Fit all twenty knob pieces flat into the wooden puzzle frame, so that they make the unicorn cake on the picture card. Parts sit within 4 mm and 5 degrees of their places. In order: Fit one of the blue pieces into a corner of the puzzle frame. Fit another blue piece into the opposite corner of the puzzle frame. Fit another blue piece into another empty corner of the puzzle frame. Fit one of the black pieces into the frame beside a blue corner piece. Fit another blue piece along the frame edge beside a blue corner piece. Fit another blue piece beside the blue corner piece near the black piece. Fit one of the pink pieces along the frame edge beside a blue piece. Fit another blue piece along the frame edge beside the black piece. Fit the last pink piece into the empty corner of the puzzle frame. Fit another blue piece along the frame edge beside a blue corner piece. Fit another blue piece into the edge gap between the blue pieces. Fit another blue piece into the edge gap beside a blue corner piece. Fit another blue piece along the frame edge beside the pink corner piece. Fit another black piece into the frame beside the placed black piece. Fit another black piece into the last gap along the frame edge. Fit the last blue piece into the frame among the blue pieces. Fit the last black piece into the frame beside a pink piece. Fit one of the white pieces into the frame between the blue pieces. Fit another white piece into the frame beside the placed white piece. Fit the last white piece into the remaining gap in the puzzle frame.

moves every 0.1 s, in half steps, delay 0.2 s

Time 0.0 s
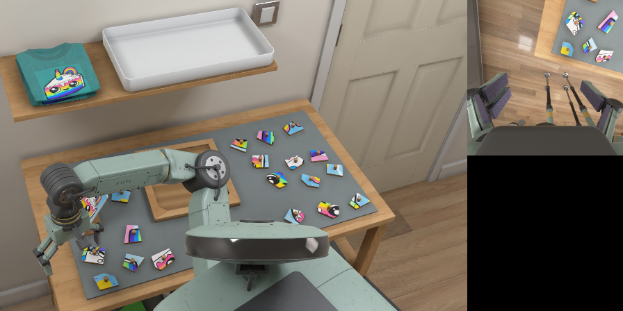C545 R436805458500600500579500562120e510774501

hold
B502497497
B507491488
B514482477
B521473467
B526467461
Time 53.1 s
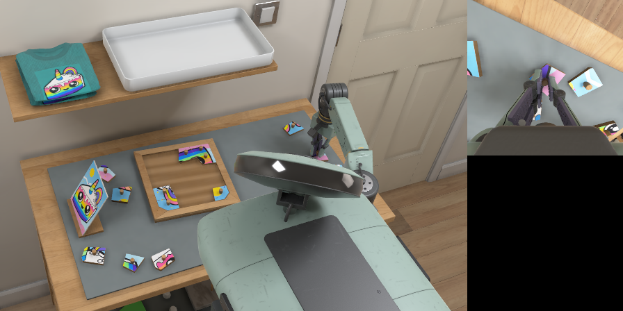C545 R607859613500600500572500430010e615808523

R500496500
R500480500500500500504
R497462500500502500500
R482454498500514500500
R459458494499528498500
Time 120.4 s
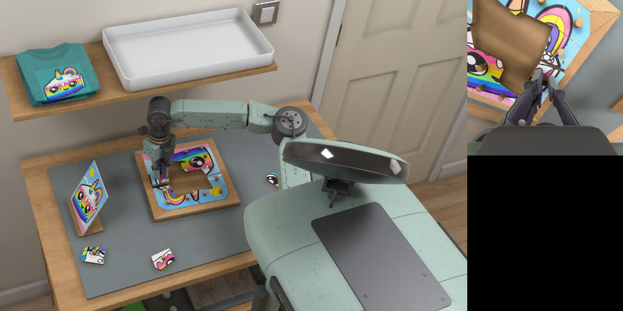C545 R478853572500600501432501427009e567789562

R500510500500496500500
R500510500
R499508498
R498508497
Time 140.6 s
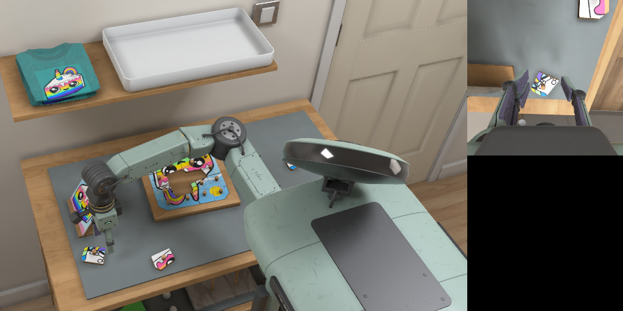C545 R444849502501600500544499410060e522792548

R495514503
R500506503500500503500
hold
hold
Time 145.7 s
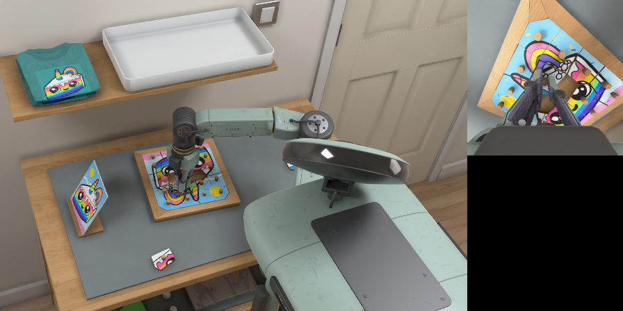C545 R495854563500600500420500560009e586791561

R500506500
hold
hold
hold
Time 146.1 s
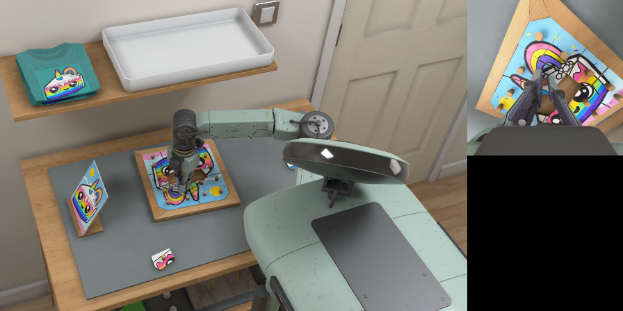C545 R495856563500600500420500561009e586792561

hold
hold
R499500498
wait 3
R500502500500500500510
hold
R500500500
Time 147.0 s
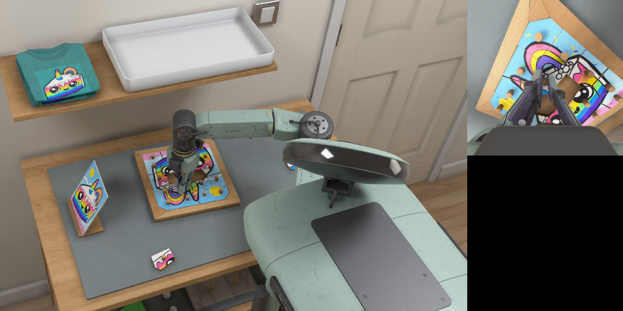C545 R495856563500600500420500560009e586792561

hold
R500488500
R500466500
R499460491500498500540
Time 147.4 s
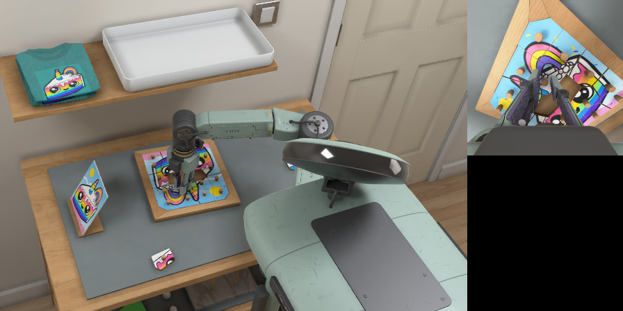C545 R495856563500600500420500560019e586792561

R496472476500496500500
R493490449500490500500
R488496416500484500500
R485498391500480500500
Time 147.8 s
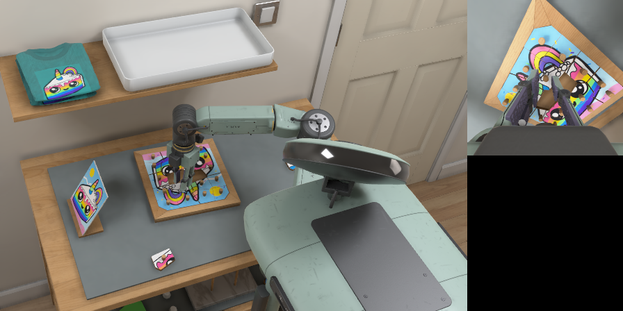C545 R495849561500600500420500559027e585788560

R484500382499478498500e460490501
R482502376499476498500e449494504
R483500378500476500500e435520511
R483500378500478500500e425524511
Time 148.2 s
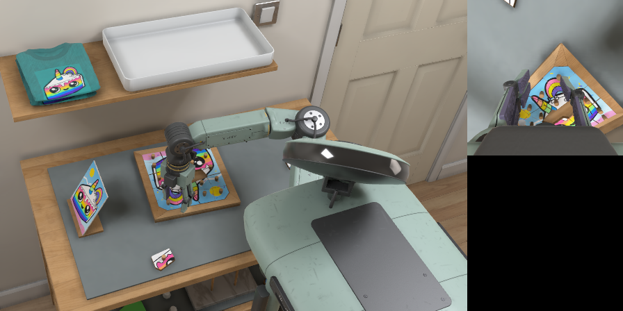C545 R492849539500600500412500547059e580785560

R482500381497478500500e421508502
R484502397497480500500e427494493
R488506413497484500500
R492514442498490501500
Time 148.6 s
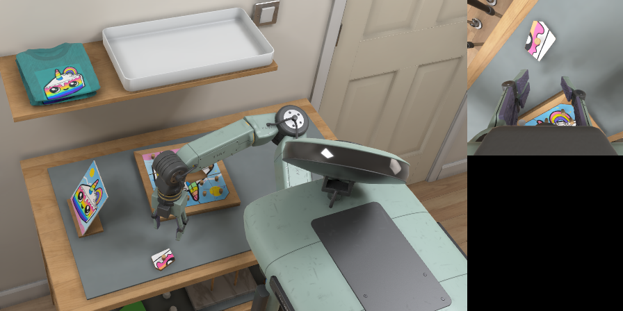C545 R488849513500600501405500532059e564787561

R495520472498494501500
R499518491
hold
R500502500500500500500
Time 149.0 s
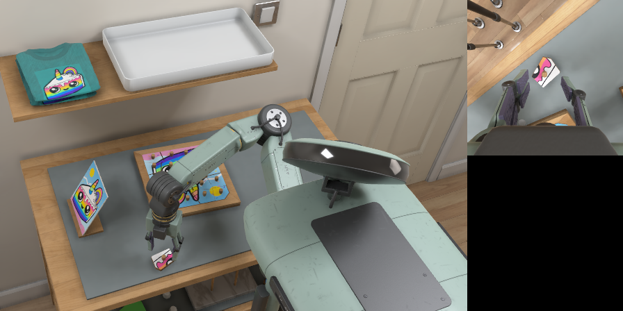C545 R486852500500600500403500523059e554786559

hold
hold
R500514503500500500465
R500528503
R500530500
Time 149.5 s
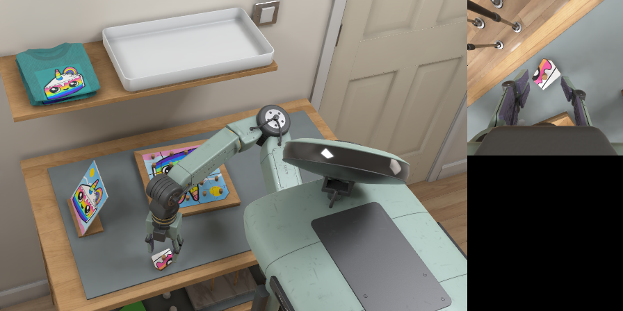C545 R486853499500600500403500523060e553787559

R502524499500500500460
R502512499500500500462
R500504500
hold
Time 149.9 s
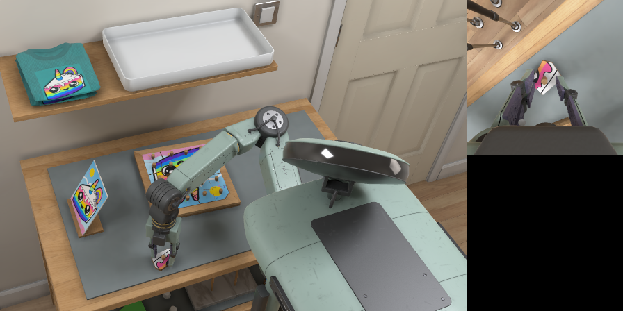C545 R486858500500600500403500523036e553789560

hold
hold
R500496500
R500482500
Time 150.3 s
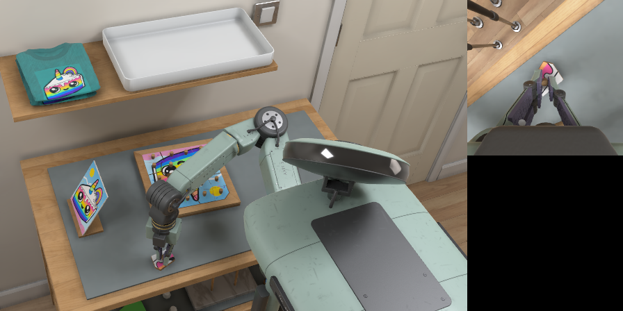C545 R486859500500600500403500523010e552789560

R501466502500498500504
R501456512500488500500
R502454523500474500500
R502470545500450500500e529526514
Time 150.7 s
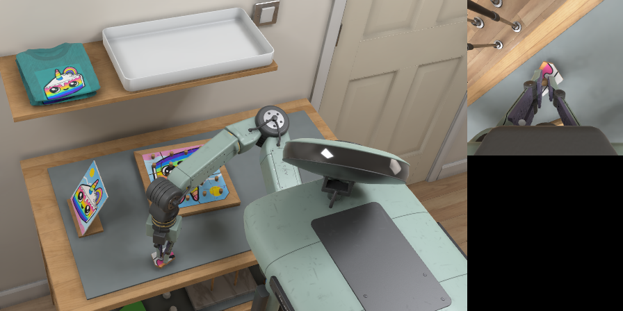C545 R486855500500600500403500522010e553788560

R504490565500430500500
R503500578500416500500
R506502581500412500500
R506502579502412499500
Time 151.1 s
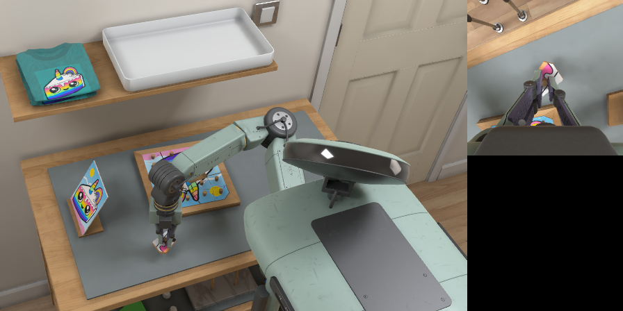C545 R487849509500600500401500488010e560792562

R506500581502410499500
R506500581503412500500e538510502
R506500581501410502500e539502500
R505500580500410500500e535492498
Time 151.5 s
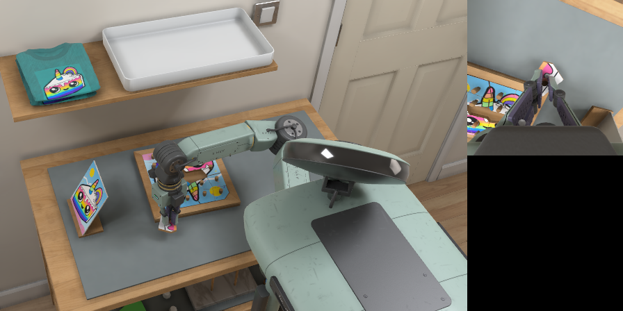C545 R488849526500600499429500430010e568802565

R505502580500410500500e528496498
R506500581503410500500
R506500581501410502500e519506499
R504500583500410500500e515492497
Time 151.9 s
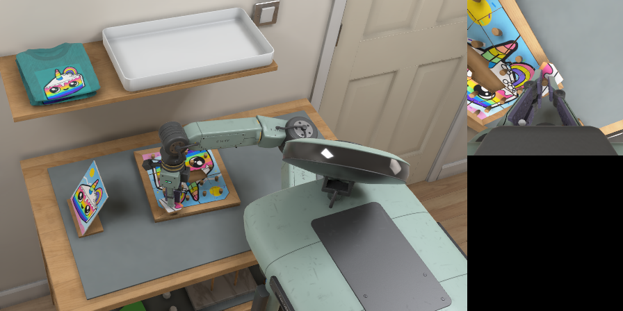C545 R489849544500600499488499401010e576801565

R505498580502410499500e509498499
R506498574503414500500
R506500571501420502500
R505504560500436500500
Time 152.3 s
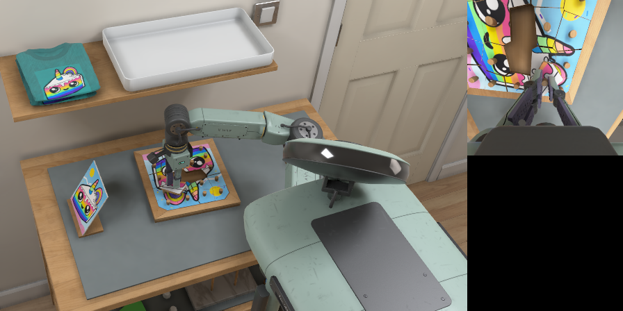C545 R490849562500600500552499414010e579802565

R503508542502452499500e502494499
R500516524502470499500e503488498
R500518510500486500500e503488498
R500514503
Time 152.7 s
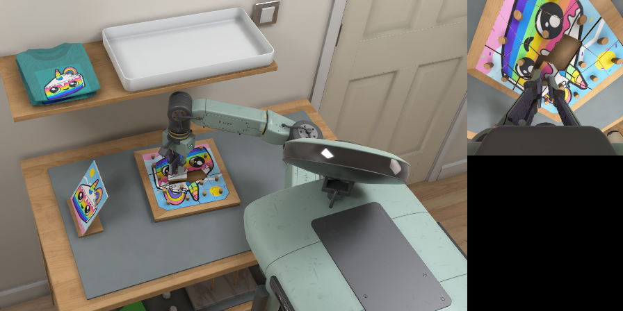C545 R491850575500600500586499448010e580804565

hold
hold
hold
R500502500
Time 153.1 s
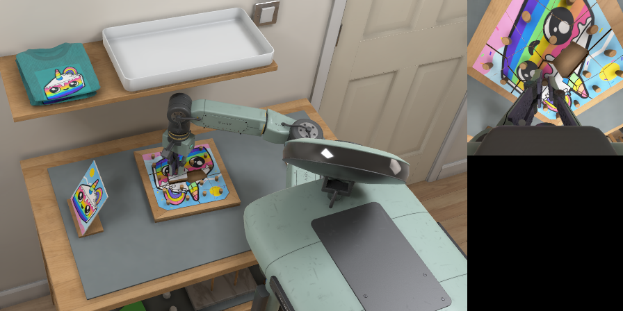C545 R491853576500600500589499454010e580803565

R500506500501498502500
R500510500501496502500
R500510500
R499508498
R499508498
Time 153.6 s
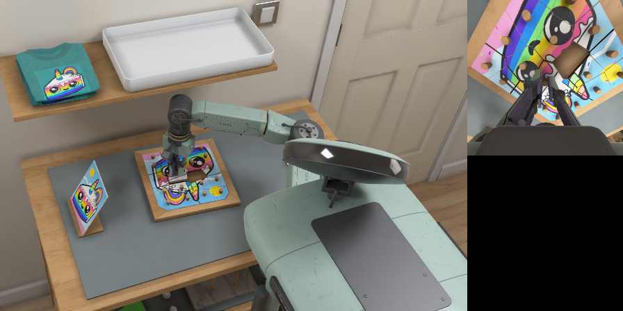C545 R491854576500600500589500455010e581803565

R497508500
R497508500
hold
hold
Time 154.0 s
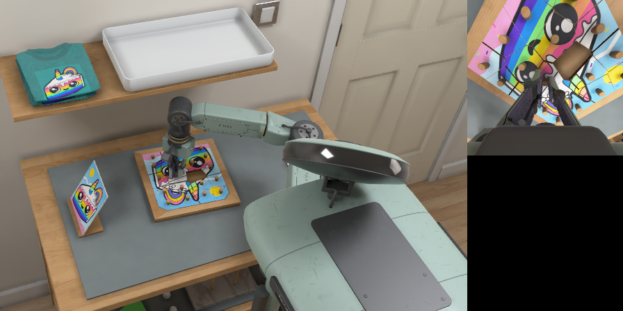C545 R491855576500600500590500455010e580804565

hold
R500500500500500500510
R500498500
R500478500
R503460500500500500540
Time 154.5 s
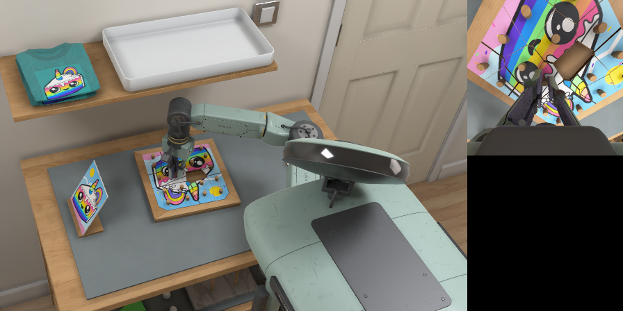C545 R491856576500600500589500455010e580804565

R519464503500500500540
R541480510
R577492522
R607496530
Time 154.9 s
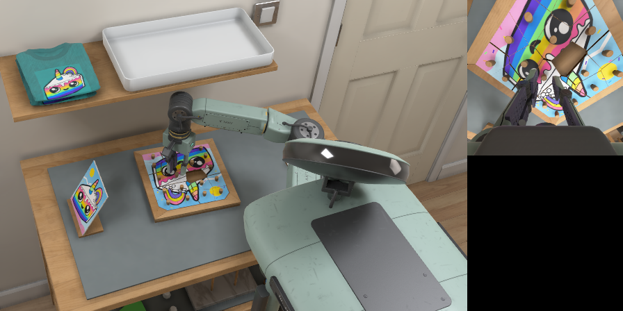C545 R492850576500600500590500455031e581801564

R621498533
R626500534
R627502535
R630500536e594484446
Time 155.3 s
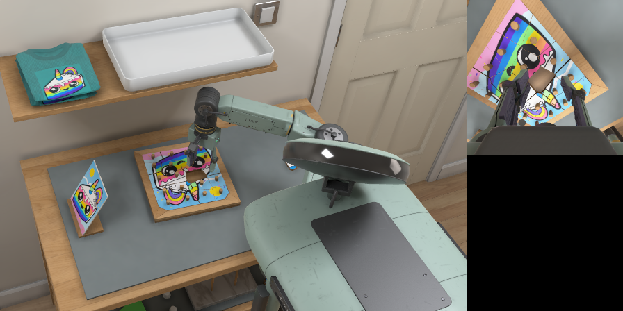C545 R513849582499600500589501455059e600802560

R627500535e586478442
R628498537
R630500536
R628500537
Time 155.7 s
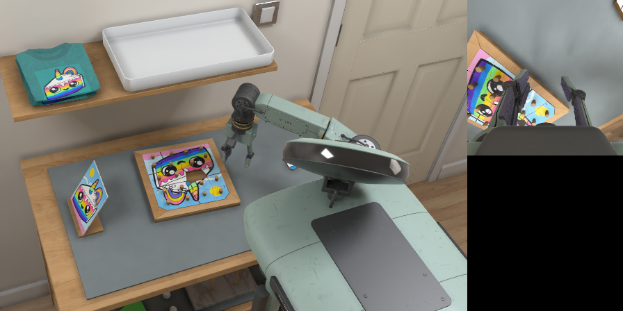C545 R541849589499600500590501455059e621801549

R625500535
R622500534
R603504528500500497500
R584508522
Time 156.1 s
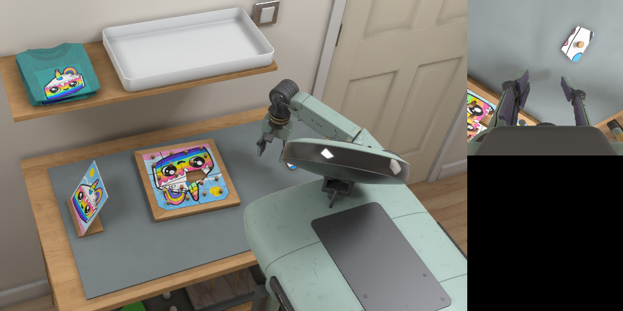C545 R569849597499600500590501455059e635803537

R549516514
R522522507
R504516502
hold
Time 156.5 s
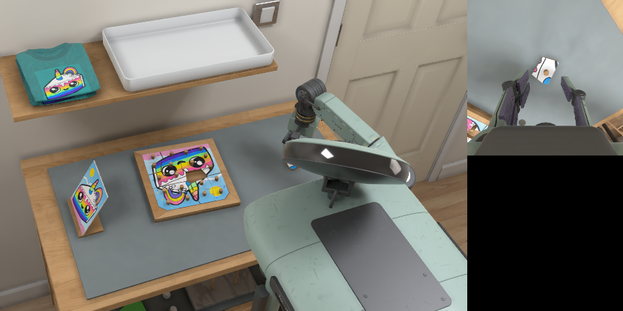C545 R587850602500600500590500455059e641805531

hold
hold
hold
R500514500500500500465
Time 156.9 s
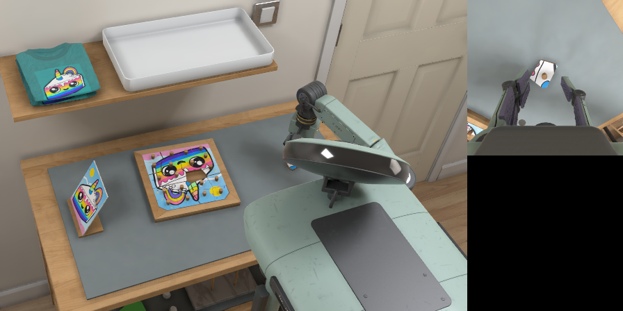C545 R587853602500600500590500455059e641806531

R500528500
R500532500
R497524500500500500460
R500514500500500500460
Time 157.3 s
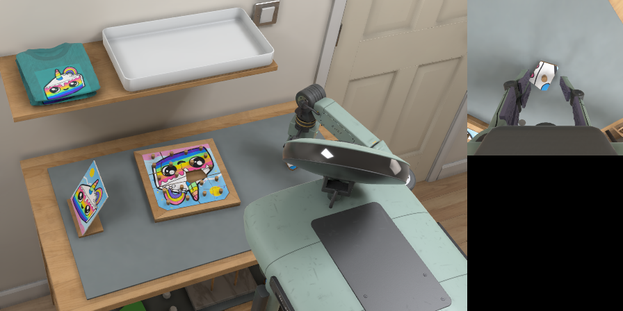C545 R587856602500600500590500456052e641807531

R500504500500500500466
R500500500
hold
R500500500
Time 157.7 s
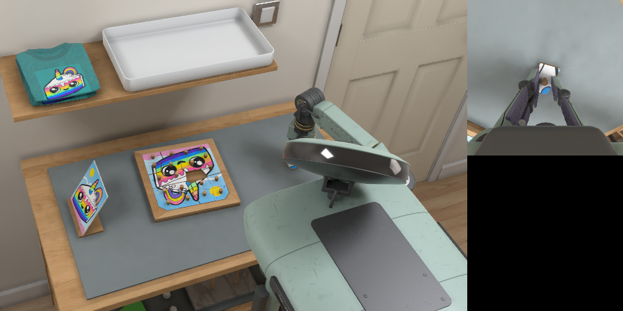C545 R587859602500600500590500455018e641809531

hold
hold
R500496500
R500480500500500500504
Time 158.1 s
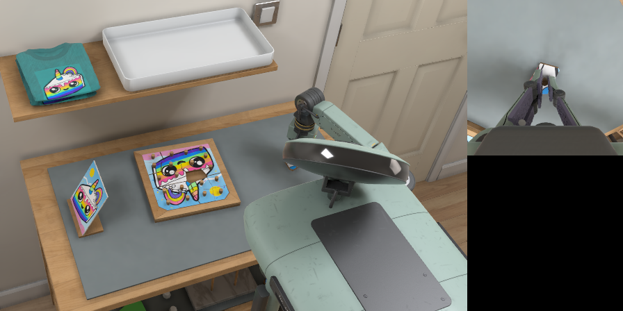C545 R587859602500600500590500456009e641809531

R497462500
R478454493500502500500
R451458486500504500500
R417474475500506500500
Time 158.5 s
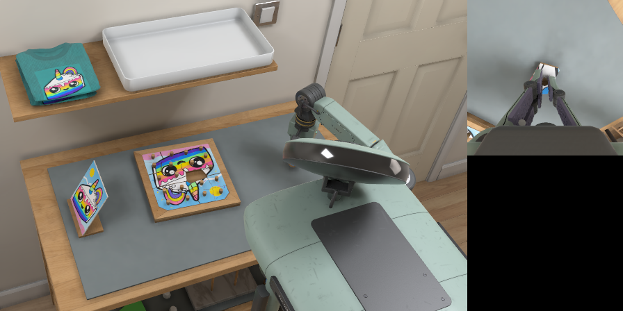C545 R587853602500600500589500455009e641807531

R391490466498508501500
R379500463500508500500
R373500462500508500500
R373500462498508501500
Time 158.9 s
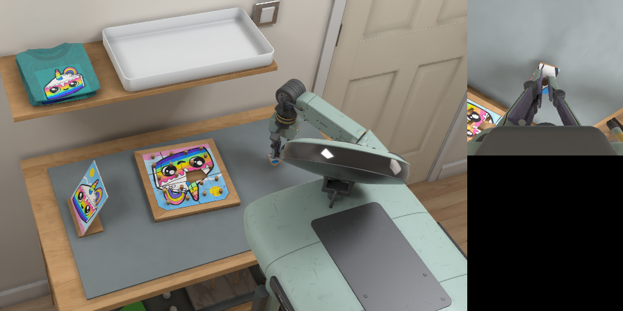C545 R568849596500600500587500451009e636803536

R376500462500510503500
R376502462500510503500
R376500462500508500500
R377500464500508500500
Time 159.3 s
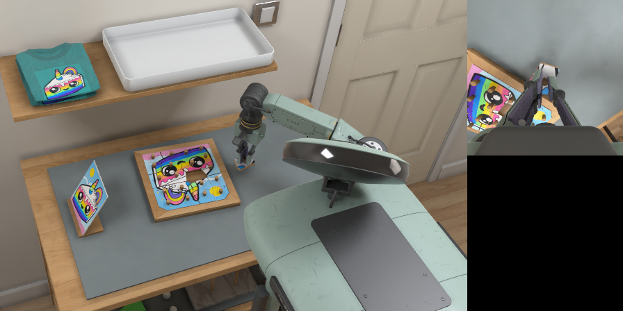C545 R541849588500600500584500445009e623799547

R385500465501508502500
R399504468500508503500
R422508476500506503500
R454514486
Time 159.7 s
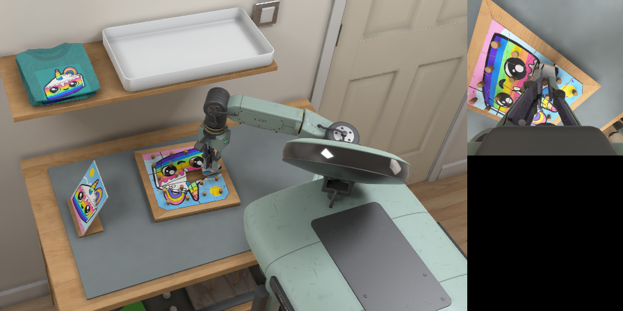C545 R515849580501600500580499440009e604796557

R481518494
R496514498
R498506501500500500500
hold
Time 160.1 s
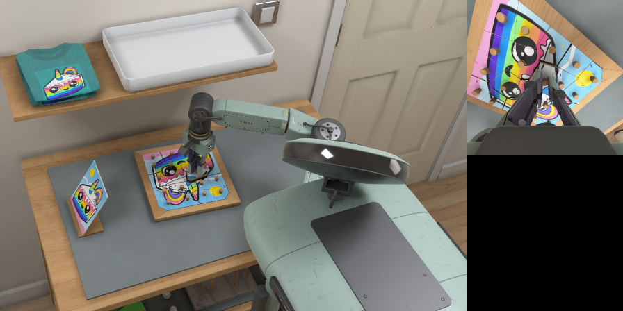C545 R506852577500600500579500438009e595797560

hold
hold
R500504500
R500508500500502500500
R500510500
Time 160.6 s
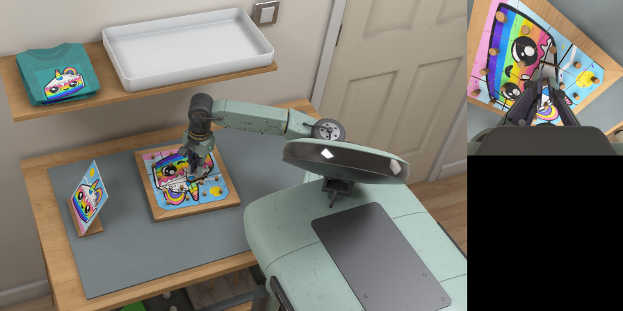C545 R506852578500600500579500438009e595797561

R500508500
R502508499
R503508500
R503508500
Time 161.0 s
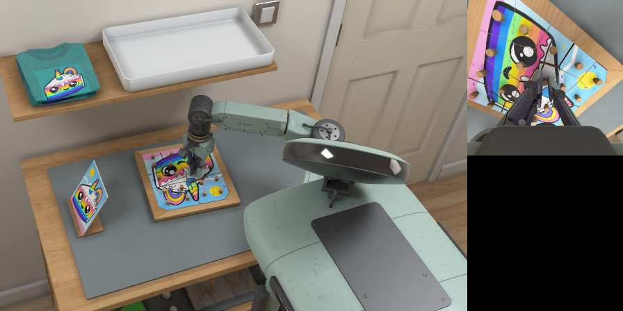C545 R506854578500600500578500438009e595798561

R500506500
hold
hold
hold
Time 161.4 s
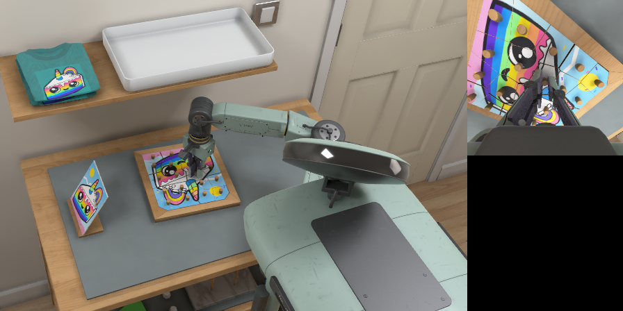C545 R506856578500600500578500438009e595799561

R500500500500500500510
hold
hold
hold
R500488500
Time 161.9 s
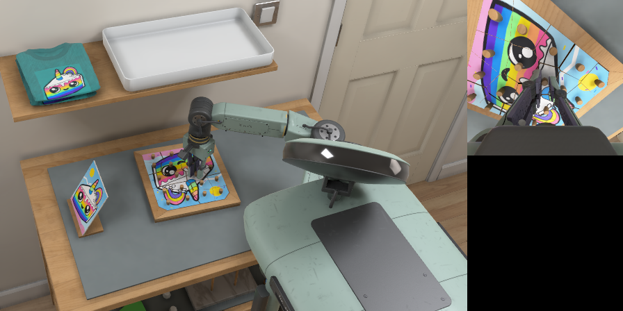C545 R506856578500600500578500438017e595799561

R500468500
R503462493500504500540
R505472482500508500540
R512482458500520500540
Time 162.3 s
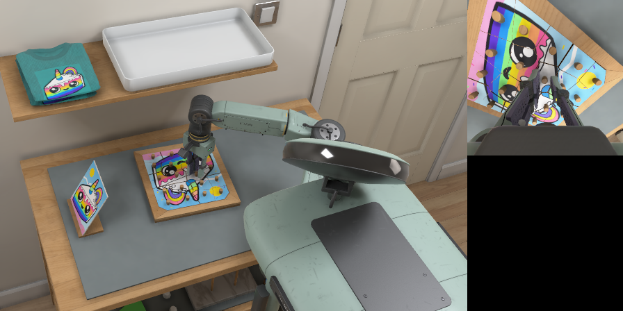C545 R506853578500600500578500438019e595797561

R522482426500538500540
R526466408500546500540
R526442408500546500540
R523428421499540498533
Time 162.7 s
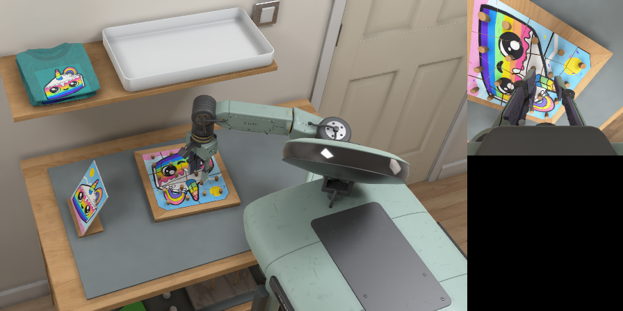C545 R509848568500600500567500426038e599793558

R518432441497530500500
R510444459497522500500e509472484
R506464474497514500500e500494497
R502480486e500504503
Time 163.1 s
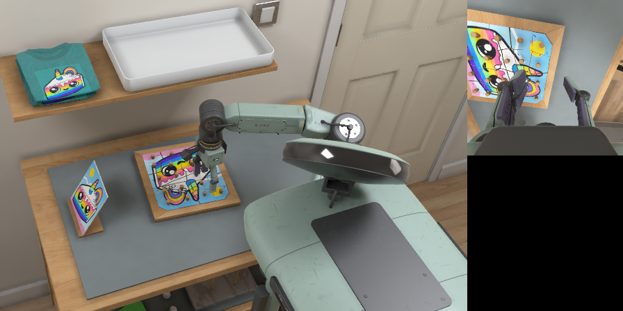C545 R514834551500600501543501410073e604782552

R502492496500502500500e498504501
hold
hold
hold
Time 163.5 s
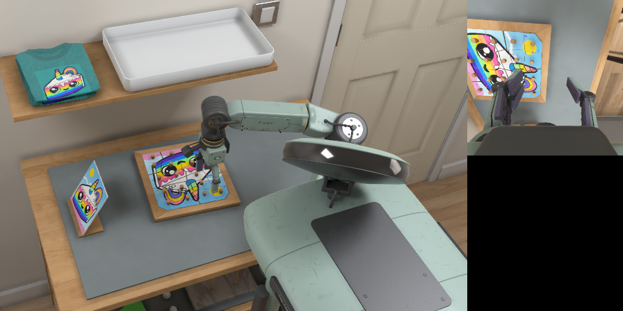C545 R515829548500600500537500407080e604781551

hold
hold
hold
hold
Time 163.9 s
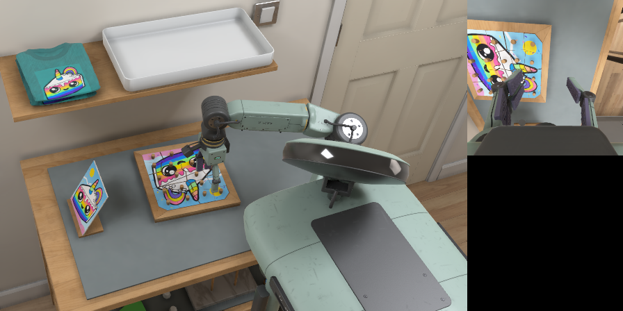C545 R515829548500600500537500407080e604781551

hold
hold
hold
hold
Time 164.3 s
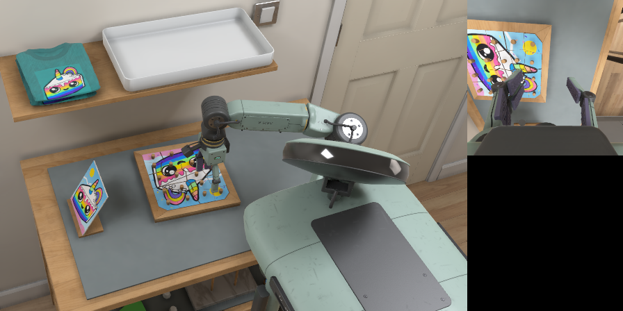C545 R515829548500600500537500407080e604781551

done
